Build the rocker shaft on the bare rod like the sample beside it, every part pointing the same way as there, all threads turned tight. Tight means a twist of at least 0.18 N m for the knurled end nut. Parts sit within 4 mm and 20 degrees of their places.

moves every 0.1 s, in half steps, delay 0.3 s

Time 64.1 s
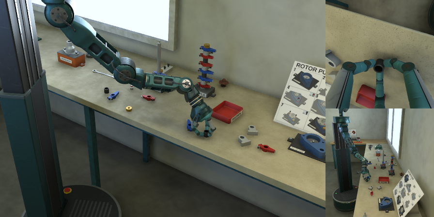C532 R554755605527596505437514576021t500480651i516509651m485509651e464682609

hold
R500496500
R500478500
R500456500
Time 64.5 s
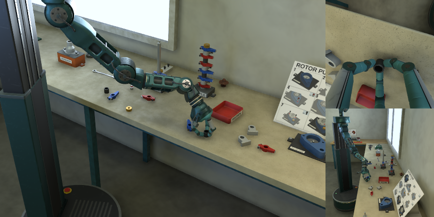C532 R554755605527596505437514576021t500480651i516509651m485509651e464682609

R499432502501500498500
R495418509500498494500
R483420530498494480500
R470426551497490467500
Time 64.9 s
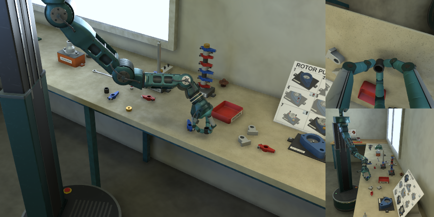C532 R554749605527596505437514576021t500480651i516509651m485509651e463683609

R458432572496486463500
R454434586497484465500
R454436590500484475500
R454436590501482484500
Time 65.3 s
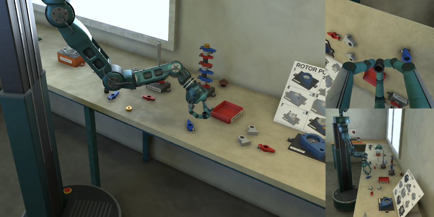C532 R550732613542590506436525573021t500480651i516509651m485509651e452691611

R456436591503480492500
R456436591503480499500
R454438590502480501500
R454438592502480501500
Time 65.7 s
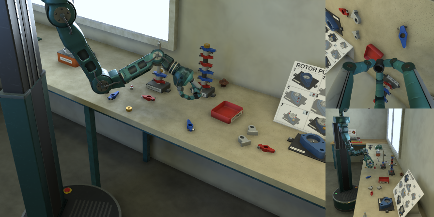C532 R540718632556582511433537564021t500480651i516509651m485509651e438698614

R453440594502480501500
R453444594502478501500
R453446594503478503500
R453448594503480503500
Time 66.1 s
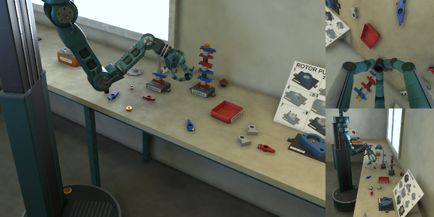C532 R530705651554582520424536555021t500480651i516509651m485509651e436697620

R454446596502480501500
R452448596502478501500
R452446596501478503500
R452448596500478506500
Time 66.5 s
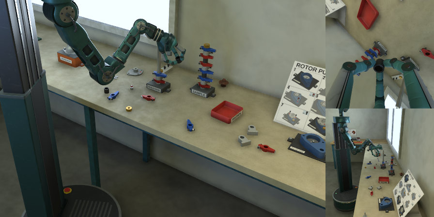C532 R520693671549582529417535543021t500480651i516509651m485509651e438695628

R454450596494480513500
R454456598488480517500
R457470593480480523500
R463486583476482528500
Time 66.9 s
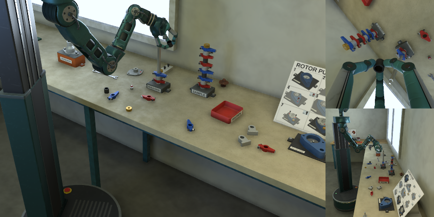C532 R510682692542583536410532529021t500480651i516509651m485509651e439689640

R473494560479486524500
R480498540485490518500
R490500518492494510500
R497500503499498504500
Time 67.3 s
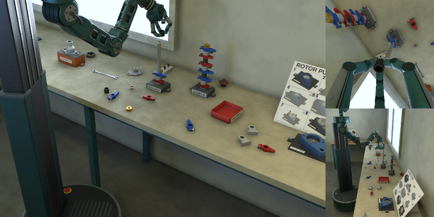C532 R500678710522594527403519513021t500480651i516509651m485509651e444675657

R501498498
hold
hold
R500500500
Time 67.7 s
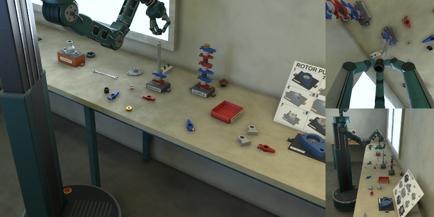C532 R498678714515596523401513509021t500480651i516509651m485509651e445669662

R500510500
R500528500
R500542500
R500546500
R500542500
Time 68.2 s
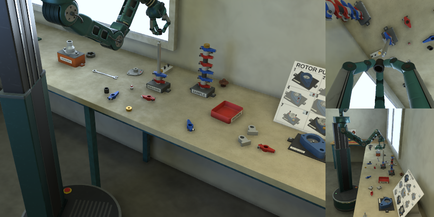C532 R498678714515596523401514509021t500480651i516509651m485509651e445669661

R501536498
R501532498
R498534499
R501538503
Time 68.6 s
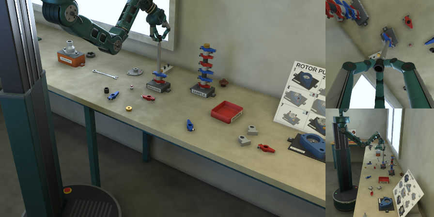C532 R499687714515596523401513509021t500480651i516509651m485509651e443674658

R503540503
R505536504503500499500t500504498i495497498m506496497
R504528506506500496500t500499500i499500500m501500500
R503516503514500490500i501500500m499500500
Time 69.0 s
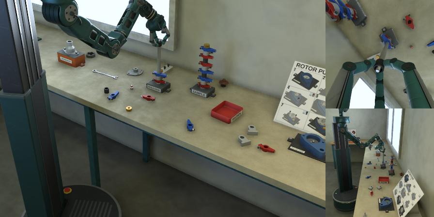C532 R498694714515596523401514509021t500480651i516509651m485509651e442677656

R502508501522500484500t500498500m498501500
R501502498530500481500t500498500i500500499m498501500
R499500496533500478500m498501500
R498514495527500482500
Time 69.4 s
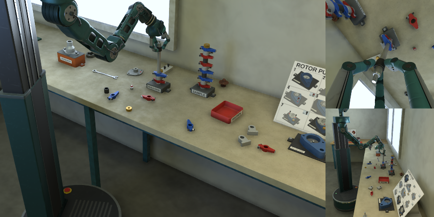C532 R499700714518595527402516509024t500479652i519511652m484509652e439681653

R499542497517500489500i497498499
R500564500
R501572503i497498499
R501572503
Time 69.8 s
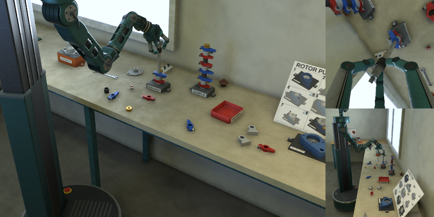C532 R499701714530584545405527514029t500477652i521512651m482510652e433690643

R501574503i496498499
R501570503
R501560503i495497499
R501546503
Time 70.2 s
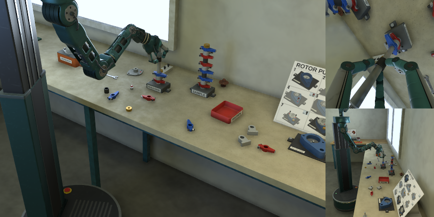C532 R498715714532582547405528515029t500477652i521512651m482510652e429694637

R502534501
R503520503i495497498
R503508503
hold
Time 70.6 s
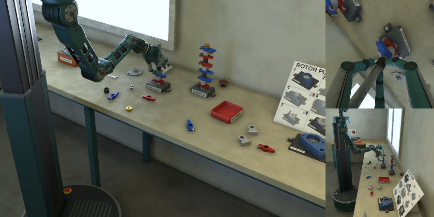C532 R498728714532582547405528515028t500477652i520512651m482510652e428696635

R503500503
hold
R502498501t500495500i502501500m493504500
R497496497t500492501i505503501m492505501
R496496494i507504501m492504501
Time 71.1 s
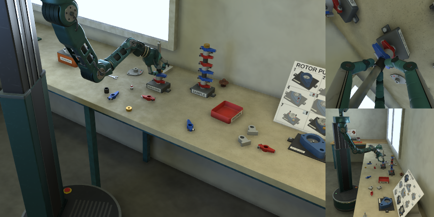C532 R498731714532582547405528515027t500477652i519511651m482510652e427696634

Ri507504501
Rt500498500i505503501
hold
hold
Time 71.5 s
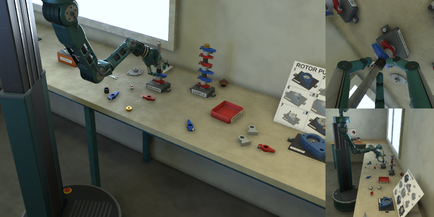C532 R498730713532582548405528515042t500470652i524514651m474515652e427696633

R494490492
R488482481
R478476465
R469474454
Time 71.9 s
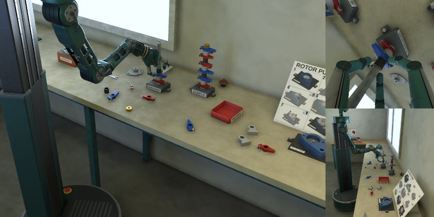C532 R498730713532582547405528515046t500468652i527516652m473515653e427696633

R463470447
R463470447
R469476455500500500500
R478484467
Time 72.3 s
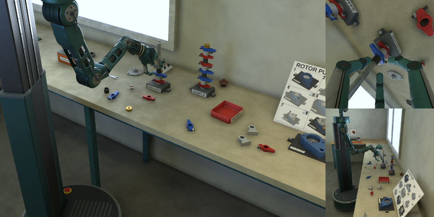C532 R492725705532582548405528515046t500468652i527516652m473515653e423699628

R489492483
hold
hold
hold
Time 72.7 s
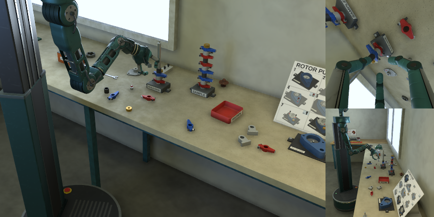C532 R486720696532582548405529515046t500468652i527516652m473515653e418702620

hold
B499500497
B498500486
B496500471
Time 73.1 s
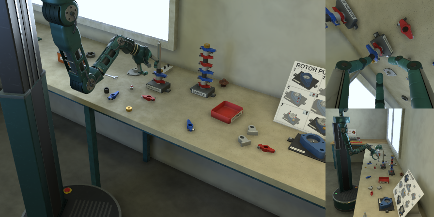C532 R486720696532582548405528515046t500468652i527516652m473515653e418702620

R501500498 B494500455
B492500444
R501500496 B490501434
B489501428
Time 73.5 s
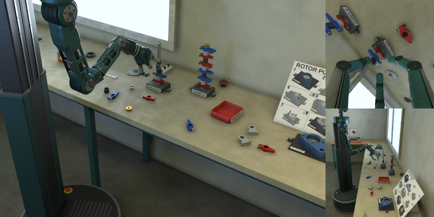C532 R490720691535582546406528520046t500468652i527516652m473515653e417702619

B489501425
B489501426
B490501431
B491501438
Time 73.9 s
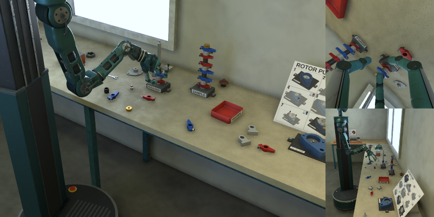C532 R501720669543582538412528538046t500468652i527516652m473515653e415702614

B493501449
B494500461
R499500502 B496500476
B500500490
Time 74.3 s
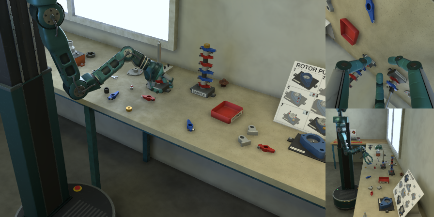C532 R507720647550582529421528554046t500468652i527516652m473515653e412702608

R499500504 B507500499
B518500501
B530500500
B541500499
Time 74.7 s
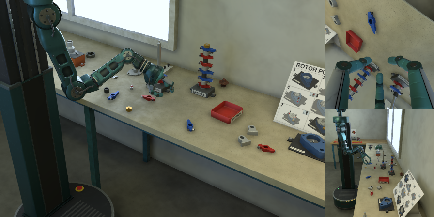C532 R508720640551582526425529559046t500468652i527516652m473515653e411702607

B550500499
B558500499
B563500499
R503500499 B566500499
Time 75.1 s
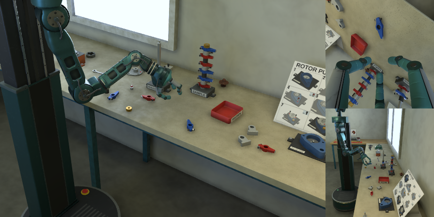C532 R519720632551582526425529559046t500468652i527516652m473515653e420702600

B567500499
B566500499
B563500499
B556500499
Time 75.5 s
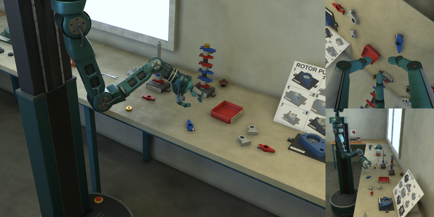C532 R542720617551582526425529559046t500468652i527516652m473515653e441702585

B548500499
B539500499
B529500500
B516500500
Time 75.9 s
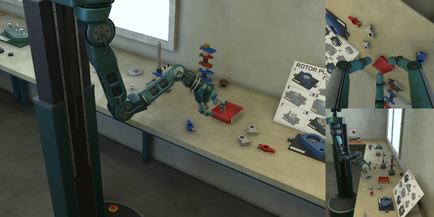C532 R563720601551582526425528559046t500468652i527516652m473515653e463702570

B506500502
B500500507
B499500517
B499500528
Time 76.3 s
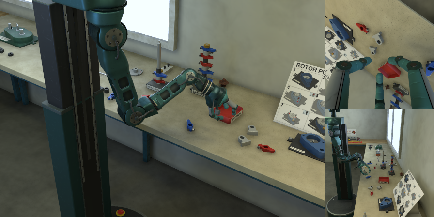C532 R572720595551582526425528560046t500468652i527516652m473515653e474702563

R502502501 B500500537
R502502501 B500500545
B501500553
B500500561
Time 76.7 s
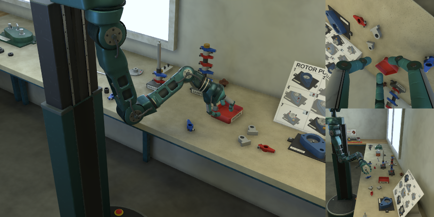C532 R569720603550582528422529555046t500468652i527516652m473515653e474702564

B500500567
R499500502 B500500572
B500500577
B500500580
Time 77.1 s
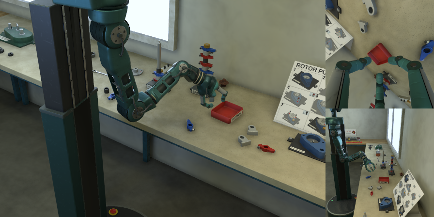C532 R561720623545582536414528542046t500468652i527516652m473515653e473702569

B500500583
B500500584
B500500584
B500500582
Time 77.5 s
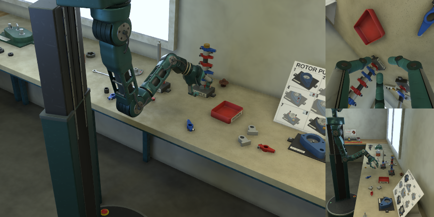C532 R545720649535582545407528521046t500468652i527516652m473515653e472702576

B500500580
B500500577
B500500572
B500500566
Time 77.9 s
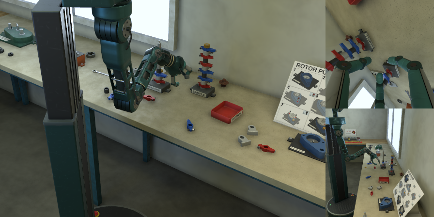C532 R522720672523582552404529498046t500468652i527516652m473515653e468702584

B500500559
B500500551
B500500543
B500500534
